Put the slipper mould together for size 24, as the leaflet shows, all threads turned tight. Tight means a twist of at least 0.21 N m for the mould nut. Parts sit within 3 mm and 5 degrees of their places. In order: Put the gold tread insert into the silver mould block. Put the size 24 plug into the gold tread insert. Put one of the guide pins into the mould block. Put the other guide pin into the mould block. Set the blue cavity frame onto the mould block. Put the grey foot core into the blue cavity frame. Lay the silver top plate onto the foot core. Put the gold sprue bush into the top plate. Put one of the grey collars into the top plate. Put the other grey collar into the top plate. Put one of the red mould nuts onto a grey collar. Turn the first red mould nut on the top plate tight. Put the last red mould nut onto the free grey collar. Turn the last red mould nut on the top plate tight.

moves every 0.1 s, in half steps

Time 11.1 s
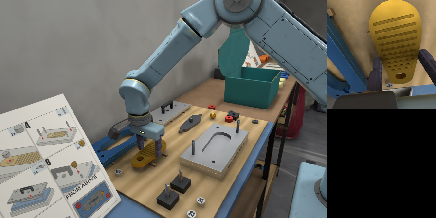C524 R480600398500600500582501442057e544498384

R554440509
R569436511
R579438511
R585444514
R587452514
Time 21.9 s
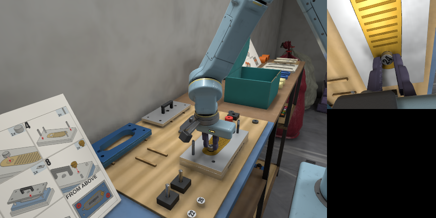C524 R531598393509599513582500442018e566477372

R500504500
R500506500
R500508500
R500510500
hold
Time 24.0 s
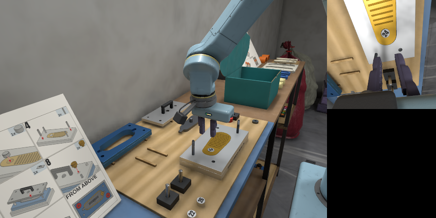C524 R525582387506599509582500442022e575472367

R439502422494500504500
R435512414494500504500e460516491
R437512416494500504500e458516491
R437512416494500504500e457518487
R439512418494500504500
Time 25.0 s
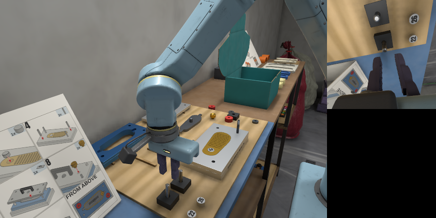C524 R497587352501600500581499442022e556480359

hold
hold
R500500500
R498502500
R498512500500500502500
R498526500
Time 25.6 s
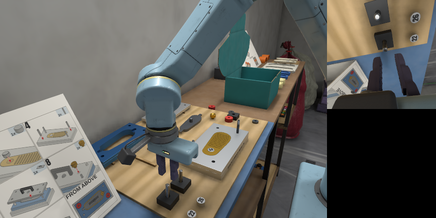C524 R497587352500600500582500442022e556480359

R498538500
R496544500
R498540500
R500530500500500500490
R502516498
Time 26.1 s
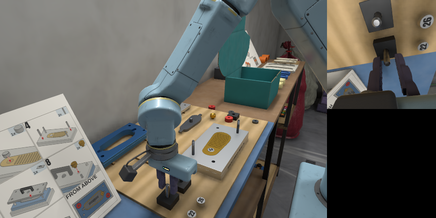C524 R497598352500600500582500442021e549485359

R504506496
hold
hold
R500500500500500500488
hold
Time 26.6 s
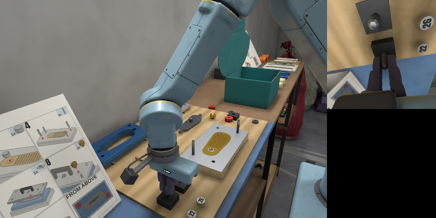C524 R497599351500600500582500442010e549485359

hold
hold
R500496500
R500480500
R500460502
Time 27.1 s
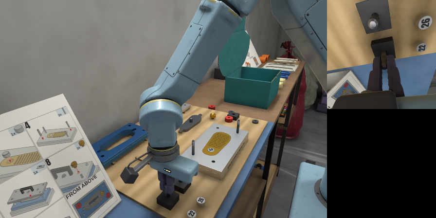C524 R497598351500600500582500442008e550484359

R508450507
R519450515e543472511
R534448528
R547448541
R561466552
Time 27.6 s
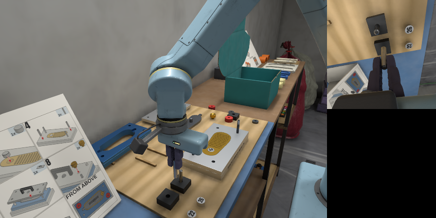C524 R504583357500600500582500442008e564476361

R568490559
R570508561
R570518559
R567522556
R559520550
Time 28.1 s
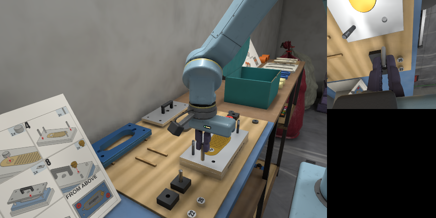C524 R523585372500600500582500442008e575471364

R544516539
R530512526
R515508513
R506502504
hold
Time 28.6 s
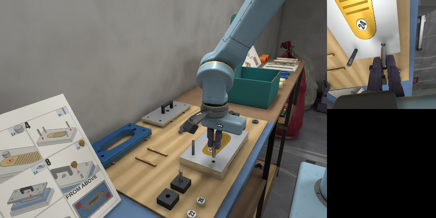C524 R530588378500600500582500442008e578471366

hold
R498502500
R498506500
R500508500
R500510498
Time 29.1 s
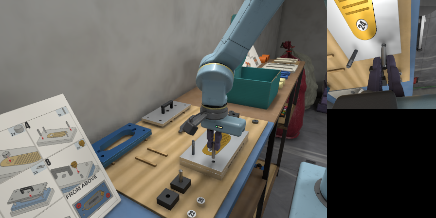C524 R530589378500600500582500442008e577471367

R500510498
R500510500
R500508500
R500506500
R500504500
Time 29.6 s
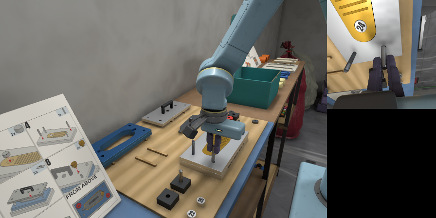C524 R530591378500600500582500442008e575472368

R500504500
R500506500
R500508500
R500508500
R500508500
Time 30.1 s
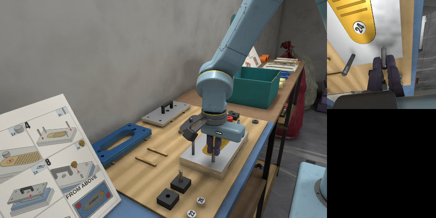C524 R530593378500600500582500442008e573473368

R500508500
R500508500
R500506500
hold
hold
R500502500500500500512
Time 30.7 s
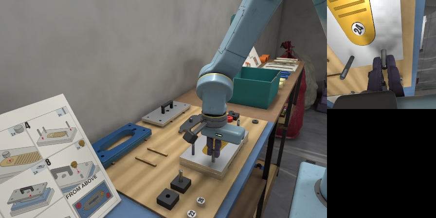C524 R530594378500600500582500442008e572473369

hold
hold
hold
R498498502
R496496502
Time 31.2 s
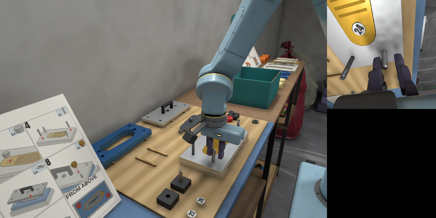C524 R530594378500600500582500442021e572474369

R496488502
R498472502
R494460498
R483458489
R463470476e505496492
